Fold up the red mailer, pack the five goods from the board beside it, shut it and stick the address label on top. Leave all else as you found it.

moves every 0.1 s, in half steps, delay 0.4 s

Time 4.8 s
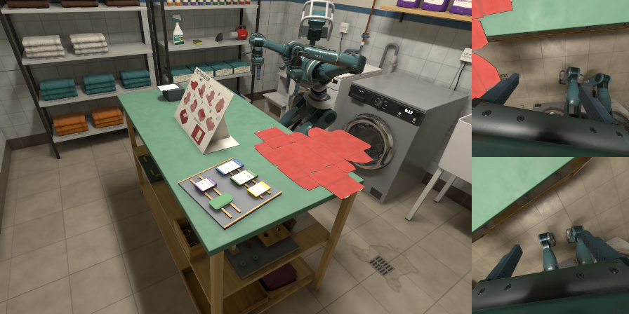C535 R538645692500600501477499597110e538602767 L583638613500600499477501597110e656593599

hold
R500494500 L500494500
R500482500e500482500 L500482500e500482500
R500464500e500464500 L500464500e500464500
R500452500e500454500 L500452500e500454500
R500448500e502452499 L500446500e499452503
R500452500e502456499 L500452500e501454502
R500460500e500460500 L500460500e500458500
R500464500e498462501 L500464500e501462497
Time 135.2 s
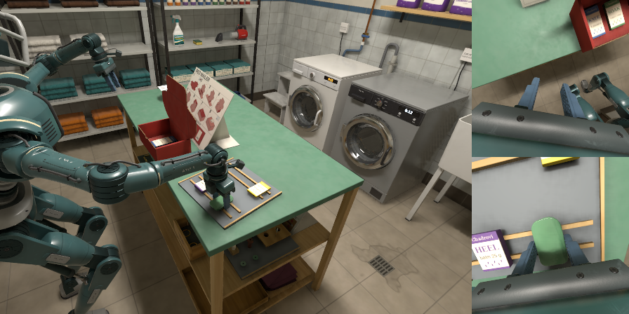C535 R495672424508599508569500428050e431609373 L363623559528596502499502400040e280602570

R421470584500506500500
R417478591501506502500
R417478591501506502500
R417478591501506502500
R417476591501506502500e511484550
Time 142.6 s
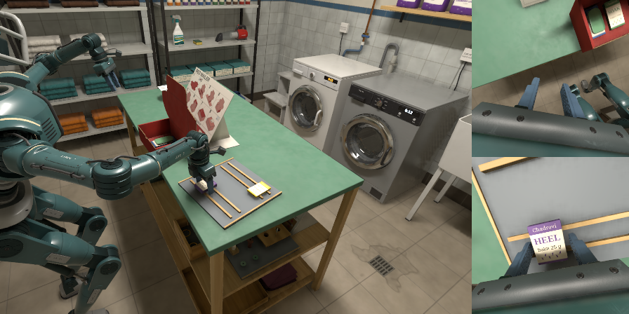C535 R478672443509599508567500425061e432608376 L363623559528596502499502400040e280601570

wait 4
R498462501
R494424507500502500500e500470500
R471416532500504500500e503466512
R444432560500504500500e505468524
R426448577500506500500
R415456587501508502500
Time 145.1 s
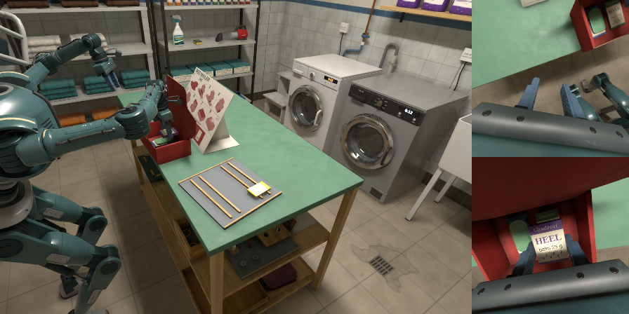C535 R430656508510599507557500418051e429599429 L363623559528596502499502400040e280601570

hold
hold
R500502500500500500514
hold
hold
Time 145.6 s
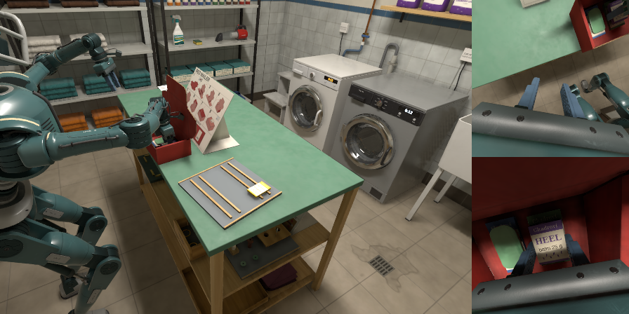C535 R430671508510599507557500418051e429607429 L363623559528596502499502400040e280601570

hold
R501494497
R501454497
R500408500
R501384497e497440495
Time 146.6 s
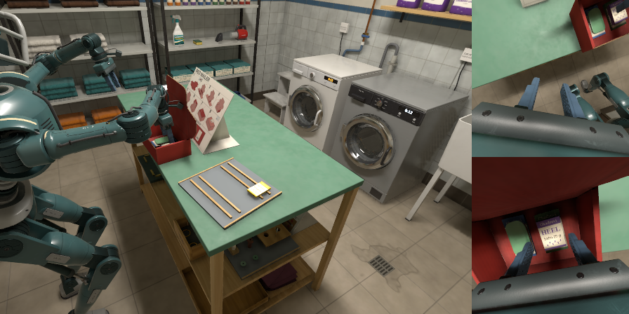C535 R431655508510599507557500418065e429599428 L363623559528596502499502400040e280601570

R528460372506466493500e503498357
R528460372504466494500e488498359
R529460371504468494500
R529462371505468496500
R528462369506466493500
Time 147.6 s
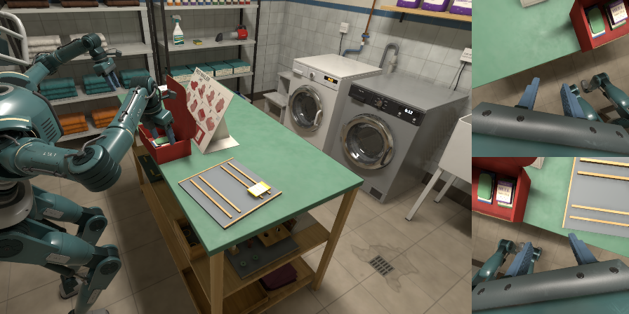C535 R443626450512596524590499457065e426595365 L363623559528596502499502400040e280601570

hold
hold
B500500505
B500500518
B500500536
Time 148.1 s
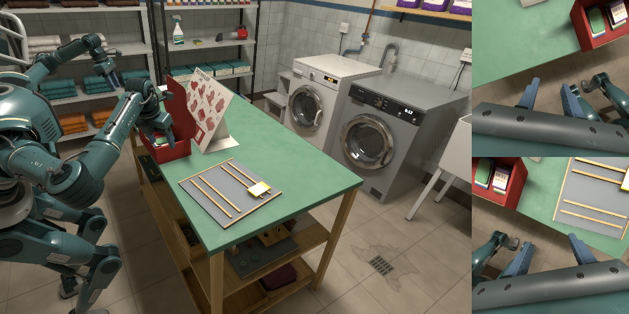C535 R445623440512596526594498465065e422597357 L363623559528596502499502400040e280601570

B500500552
B500500561
B500500561
B500500554
B500500542
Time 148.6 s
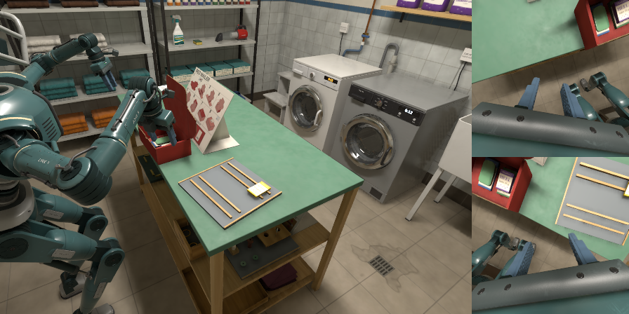C535 R445623446510596527595498470065e426597363 L356623561528596503505502400040e273601568

B500500524
hold
hold
hold
hold
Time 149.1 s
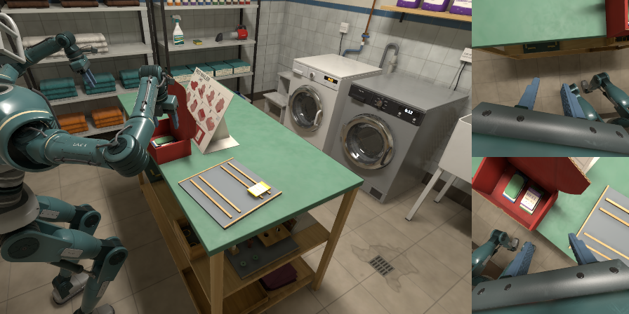C535 R441623471505596528599498489065e439597387 L332623567527596509524502403040e248601557

hold
R546518480502512499507
R594536460504524498500
R614546450504530500500
R612544451505530497500
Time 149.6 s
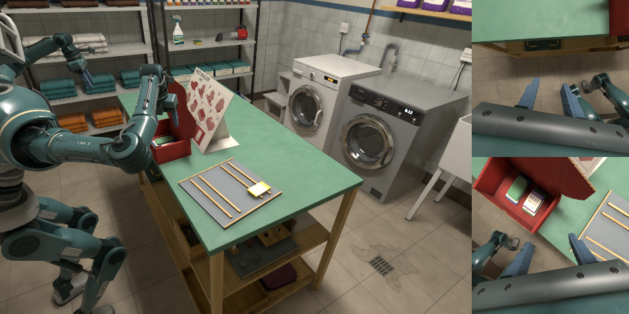C535 R440623474504596528600498491065e440597388 L329623568527596509526502403040e246601556

R612544451505530497500
R612544451505530497500
R612544451504530498500
R612544451504530498500
R612542451505528497500
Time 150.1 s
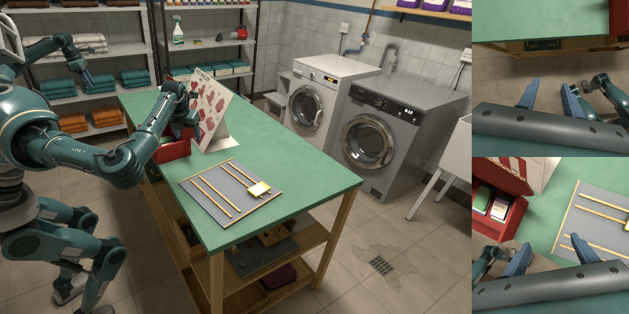C535 R465633464512595530595498470072e437602379 L329623568527596509526502403040e246601556

R612542451505528496500
R612542451505530496500e509498518 Le502500499
R611544454505530497500
R611540454505530497500
R603542455505528497500
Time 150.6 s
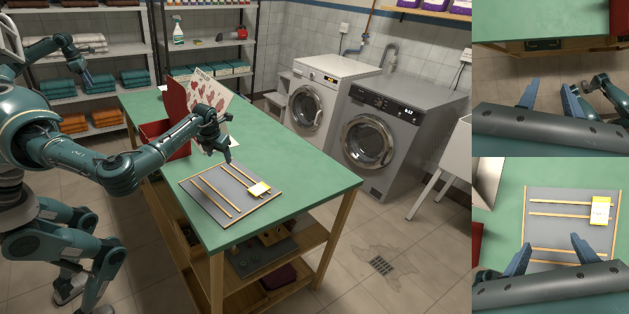C535 R495644451521593530584499445072e436605376 L329623568527596509526502403040e246601556

R567524473503518496500
R524508491
hold
hold
R515522513
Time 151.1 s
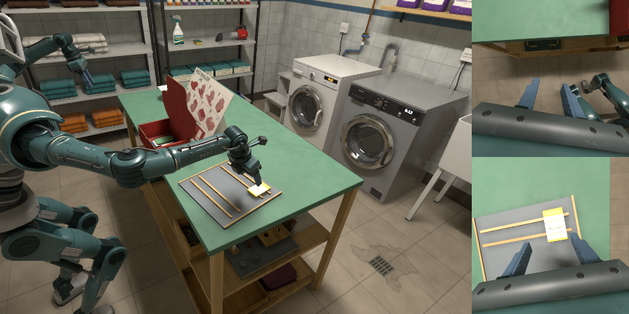C535 R522656438529592527567501426072e440606385 L329623568527596509526502403040e246601556

R526544523
R526556523
R520550515
R511544508
R504538505
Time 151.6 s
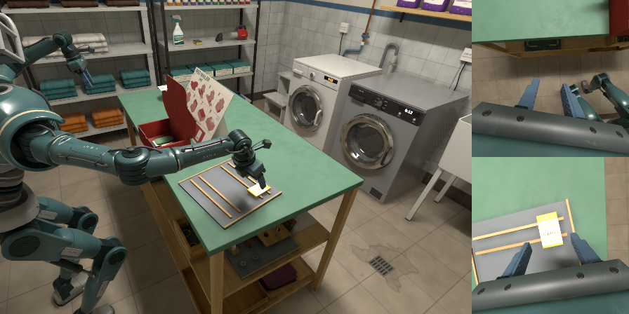C535 R525657438531591527566500425072e441607389 L329623568527596509526502403040e246601556

R500522500
hold
R500500500
hold
hold
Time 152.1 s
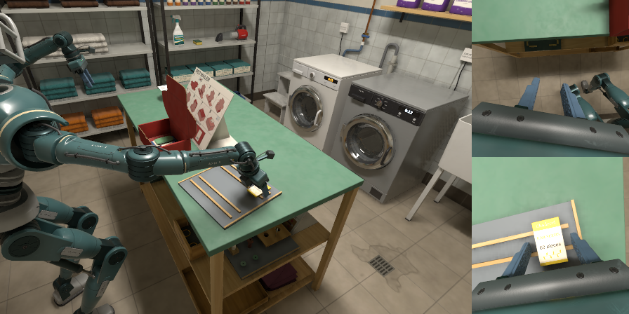C535 R529671442530591527566500425072e443612399 L329623568527596509526502403040e246601556

R500500500500500500472
hold
hold
hold
hold
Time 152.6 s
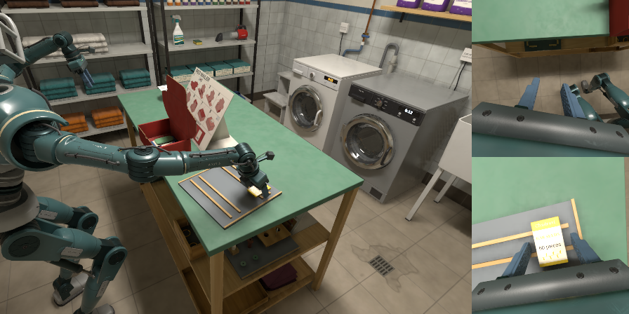C535 R529671442531591527566500425072e443613399 L329623568527596509526502403040e246601556

hold
hold
R500498500500500500495
hold
hold
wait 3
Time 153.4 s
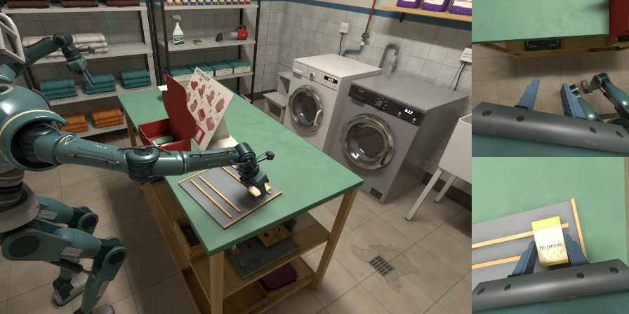C535 R529671442531591527566500425049e443613399 L329623568527596509526502403040e246601556

R500464500
R493430503
R464426513e492464455 Le500502500
R434444525500502500500
R407464533501504502500
R391478541501504502500
R382484545
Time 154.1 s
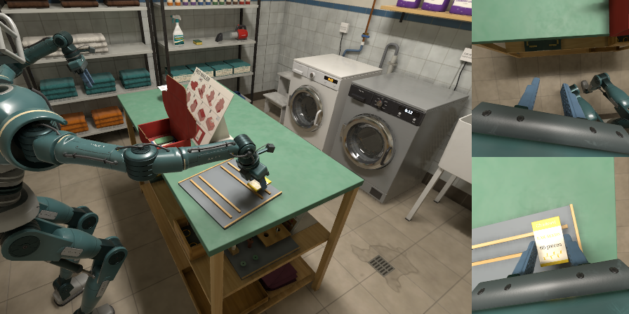C535 R529664442531591527566500425049e443610397 L329623568527596509526502403040e246601556

R382484545501502502500
R382484545501504502500
R383486547501504502500
R383486547499504503500
R382486545
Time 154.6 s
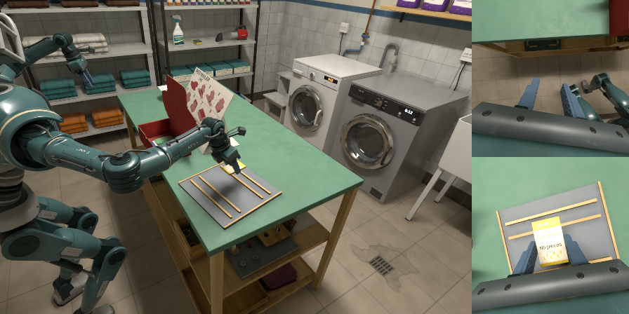C535 R501653453532591526564499423049e437606380 L329623568527596509526502403040e246602556

R380486546501502502500e506490517
R381486548501504502500e512486530
R388486558
R398490571498502501500
R412494589498502501500
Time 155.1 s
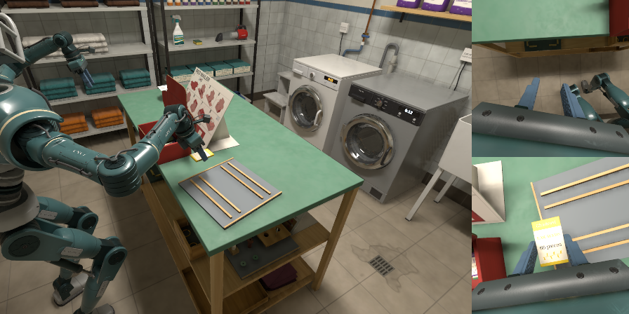C535 R470649464533591525561500421049e436606377 L329623568527596509526502403040e246602556

R425498602501502502500
R434500607501502502500e515484628
R436500608e502480630
R437500610500502500500
R437500610
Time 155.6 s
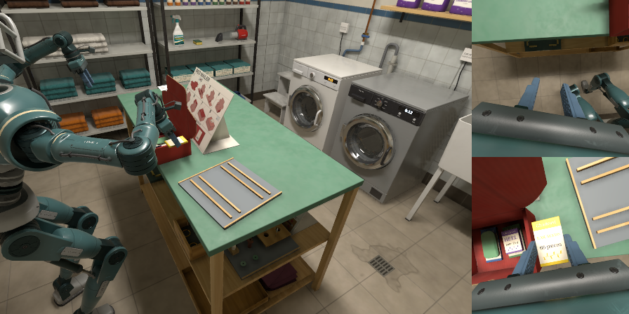C535 R444646483533591523559499419049e442602393 L329623568527596509526502403040e247602556

R438506607
R442516601502500499500
R460542570e472514575
R482570533e489528532
R497584508e498538510
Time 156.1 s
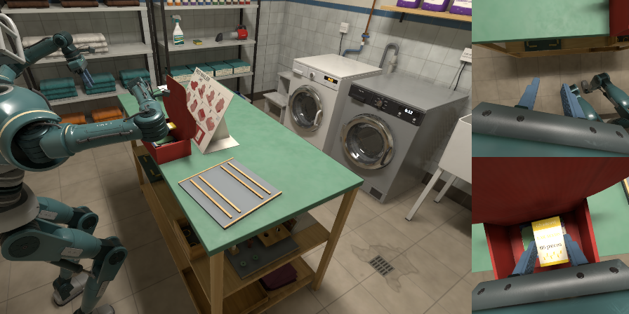C535 R427646512533592522557499418049e442599428 L329623568527596509526502403040e247602556

R500584500e501538502
R502564499
R501542497
R502520499
hold
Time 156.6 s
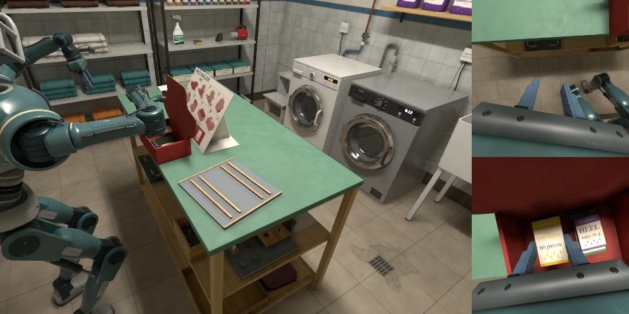C535 R420662525534591523557500418049e437604446 L329623568527596509526502403040e246602556

R500502500
hold
hold
hold
hold
R500502500500500500514
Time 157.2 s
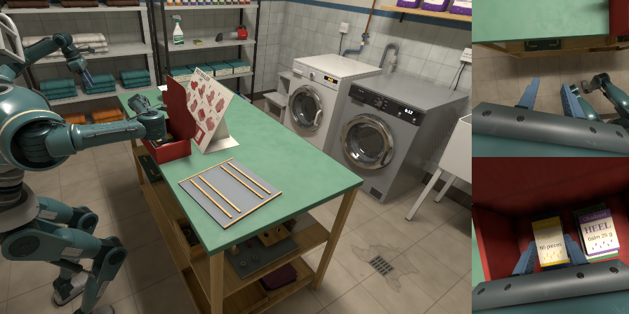C535 R420669525534591523557500418049e437609446 L329623568527596509526502403040e246602556

hold
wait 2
R502500499
R502464499
R502418499
R501390497501498502500
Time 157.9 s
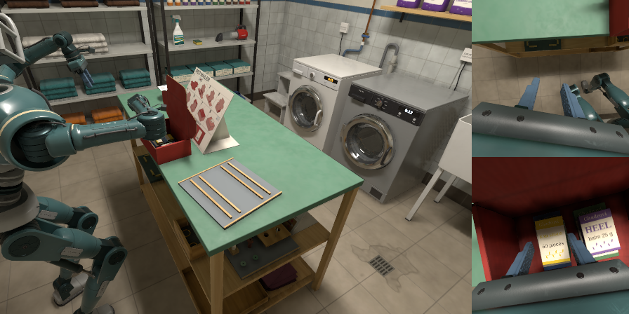C535 R420669525534591523557500418063e437609446 L329623568527596509526502403040e246602556

R503388488499494503500e503442483
R519406456496478502500
R536428417494458501500
R547444394493446503500
R548450386491444504500
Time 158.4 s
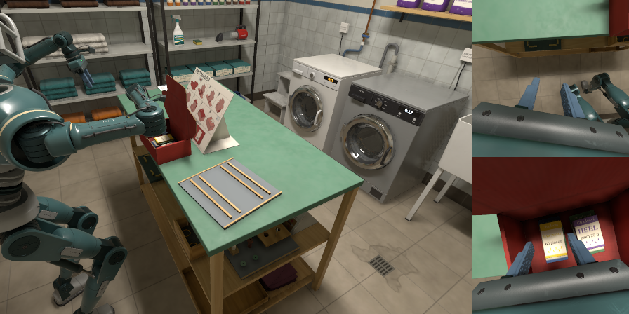C535 R420655524533591523557500418063e437603445 L329623568527596509526502403040e247602556

R545450385490442502500 L499500503
R545452385490442502500
R549452384490442502500
R548454386490444502500e481504396
R532468423493460503500
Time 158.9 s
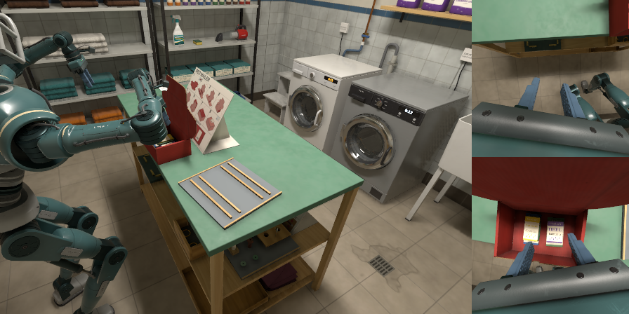C535 R429635503522593529583498444063e443596417 L329623568527596509526502403040e247602556

R511488468
R503500496
hold
L500500500
hold
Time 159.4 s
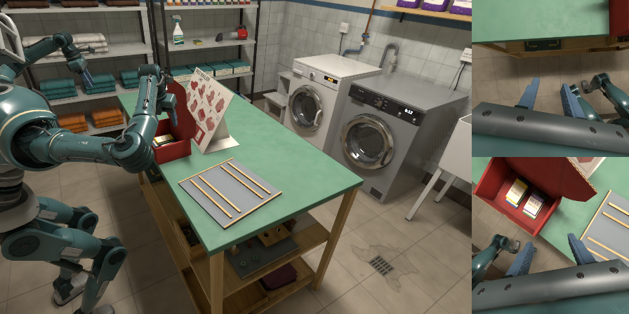C535 R440623475505596529599498490063e440598389 L329623568527596509526502403040e246602556

hold
R502502499
hold
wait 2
B500500497
B500501485
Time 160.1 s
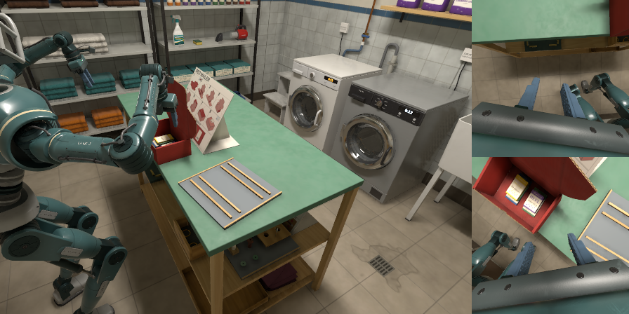C535 R440623475504596528600498491063e440598389 L329623568527596509526502403040e246602556

B499501468
B498502451
B498502441
B498503438
B499502443
B499502455
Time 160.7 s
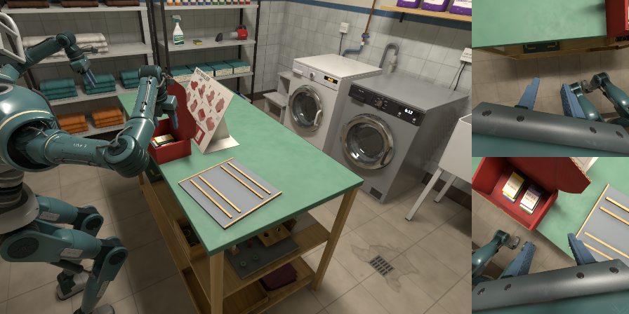C535 R441623469506596527599498487063e438598383 L334623568527596508522502402040e251602559

B499501472
B499501489
hold
hold
hold
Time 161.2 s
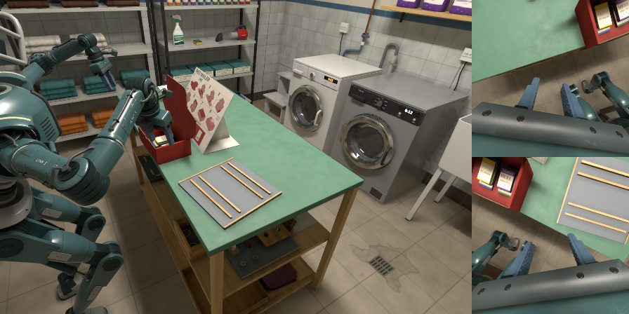C535 R443623444511596526595498468063e422598359 L357623561528596503502502400040e276602570

hold
hold
R512486548500482500477 L542496500496518487500
R524472597498464501500 L584492500492536475500
R529468621496456502500 L601492503490544469500
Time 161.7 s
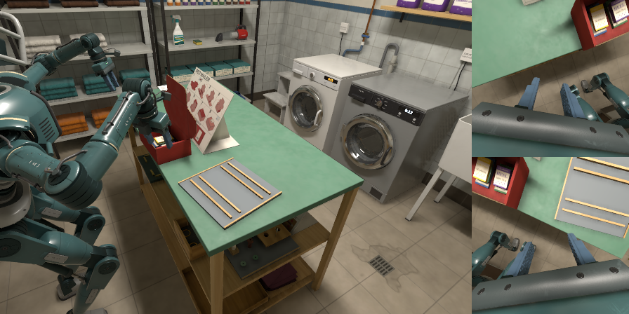C535 R443623440512596526594498465063e420598358 L361623560528596502499502400040e278602570

R527468618498456501500 L600490501490544469500
R527466613500454500500 L598488497490544469500
R533472611500452500500e511472625 L600490501490546469500
R539490596500448500500e501478619 L597500513491552477500
R545506576500446500500 L591510523494554487500
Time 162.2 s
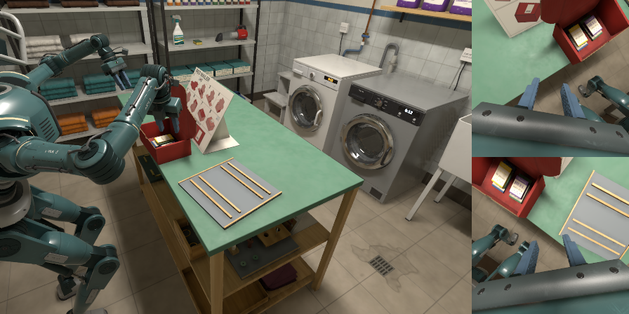C535 R448618460504597526599499489041e428594374 L377622560543590487474498403040e285603571

R544516555502452499500 L577514521497550495500
R538518537501458497500 L560514520500542496500
R533518528501464497500 L552514520501536497500
R526514523501472497500 L539512517502528499500
R515508513 L521506508
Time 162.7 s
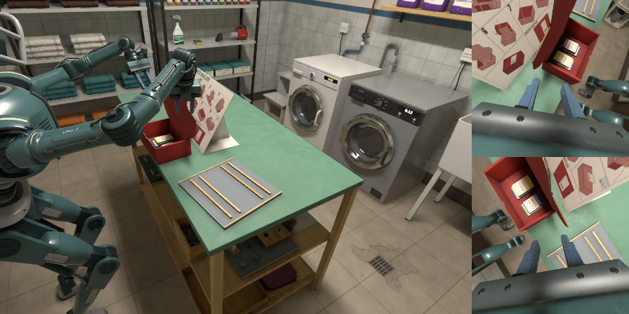C535 R458614485490597524594501535040e431589406 L402622563545579459434499425040e307607570

R504502503499496498500
hold
L498498501500500500500
R502500499 L500500500
hold
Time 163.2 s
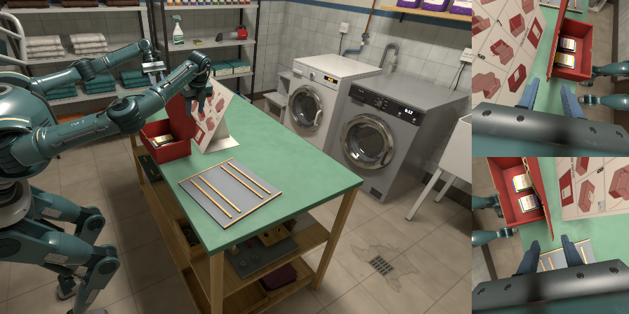C535 R464618491485597521582500557040e427589423 L412625566535579449418500443040e329604561

L500500500
hold
hold
hold
R496522506501500502495 L510520489500500500495
R494546512 L517540476e496520502
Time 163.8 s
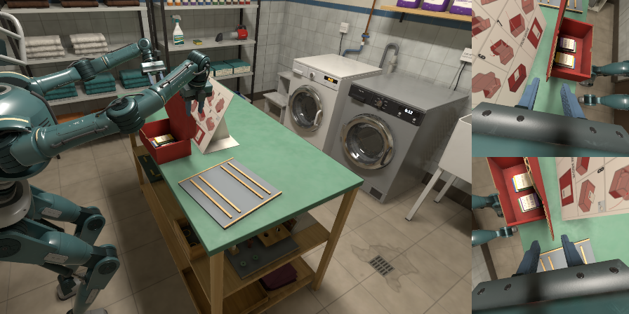C535 R464618490486597521582500557040e427589423 L412624566535579449418500443040e329603561

R493560514 L522550472e499522503
R493554512 L519546475
R494534507 L512528483498500501500
hold
hold
hold
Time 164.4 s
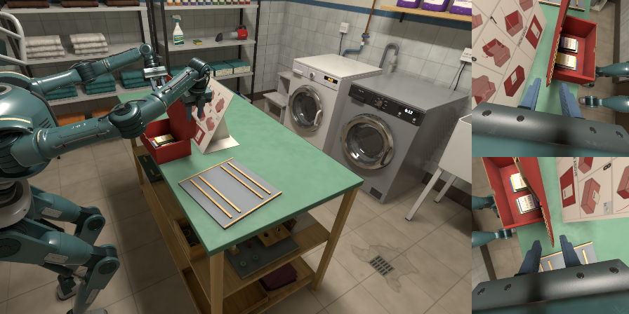C535 R463626492485597521582500557035e428593422 L415631563535579449418500443035e329607561

L500500500
R501500502500500500465 L500500500500500500465
hold
R500500500
hold
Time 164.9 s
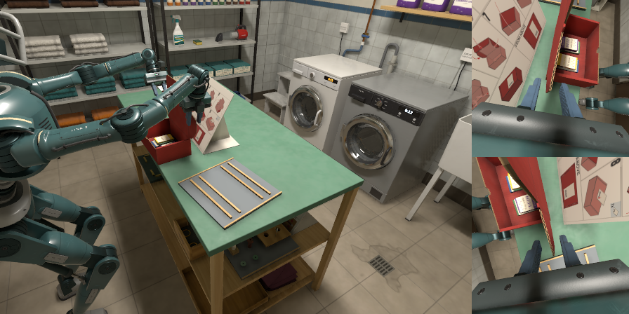C535 R462630493485596521582500557035e429596421 L416635560535579449418499443035e330609561

hold
hold
hold
hold
R491500495500522500500 L492500493501478502500
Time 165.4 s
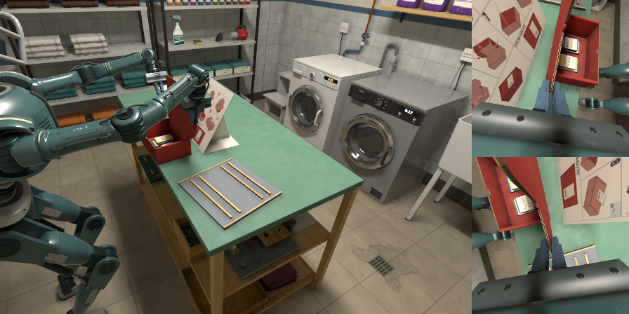C535 R462630493485596521582500557007e429596421 L416635560535579449418499443007e330609561

R483500493499542498500 L484500485501458502500
R478500491501550497500e514498445 L479500479502450499500
R477500493500550500500 L483500477500450500500
R478498495498552501500 L486500476498450501500
R479498497498552501500 L488500475499450503500
R477500498498550501500 L490500474499452503500
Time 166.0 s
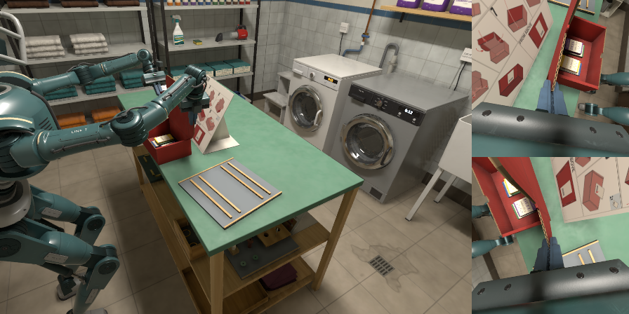C535 R460630492488597523590500544002e431596416 L415635559542579455428500431002e322611565

R476500500500550500500 L492502475499452503500e480482505
R478498504500552500500 L495502476499450503500
R479498508499552503500 L497502475499450503500
R480498509499550503500e496484506 L499502474499450503500
R478500510500550500500e495482509 L501502475499450503500
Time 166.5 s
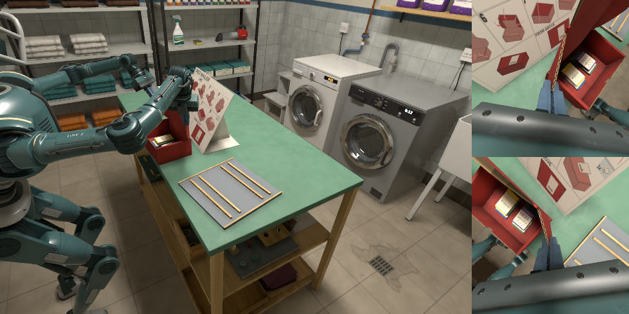C535 R455630491501596526600500498002e432596407 L411635553559578480467500406002e307612570

R478498510500550500500e495484513 L503502474498450501500
R479498512501550502500 L506502475498450501500
R483500515499550503500 L509502476499450503500
R484500517501550502500 L511504477498450501500
R481502516505550497500 L509506478500450496500
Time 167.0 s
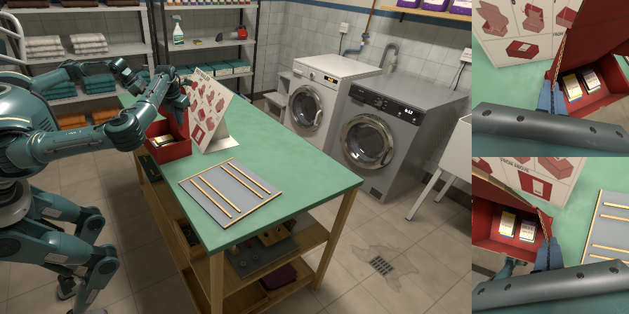C535 R449630493513596523588500453002e431593407 L410635547562578508513500401002e309608569

R478506510509546491500 L505512478506454488500
R474516497520530477500 L494524478515470475500
R470528483527514463500e508502452 L480534481525488464500
R468536475530502457500e509510445 L473542484530500457500
R471540476528496456500e508518456 L475544490533504458500
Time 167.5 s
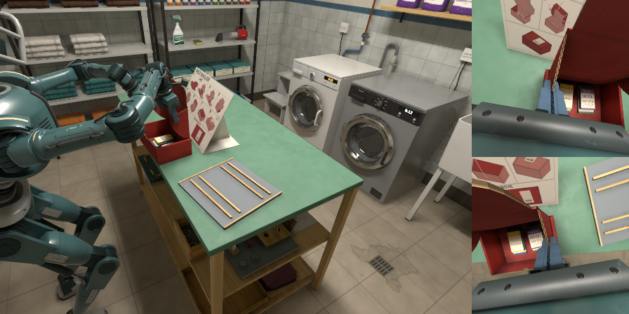C535 R444630497523596516557500418002e430590413 L413635540553577536556500417002e324605564

R475544476525492455500e508530470 L477546493534506459500
R481542478521490457500e507532481 L479544497532508465500
R487528486514494473500 L486530498520506477500
R496510495505498491500 L493514499507502492500
hold
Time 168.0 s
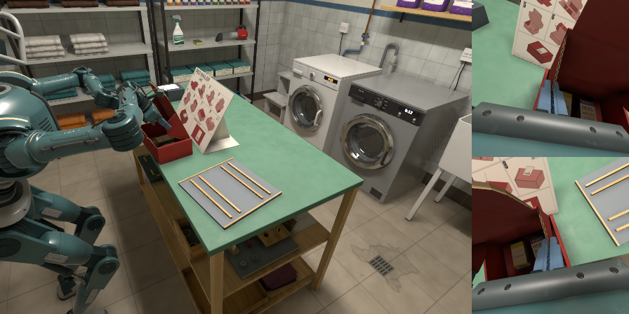C535 R436638493555576534548505412002e432592403 L408642535569545556564496424002e325613564

hold
hold
hold
hold
hold
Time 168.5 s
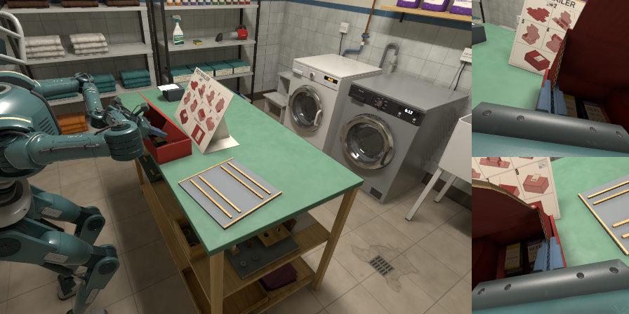C535 R433644490567559545554504416002e433597400 L405648534578523558560497420002e322620564

hold
R501500502498502501540
R501500502498502501540
R500500500500500500540
R500500500500500500540
R500500500501500502533
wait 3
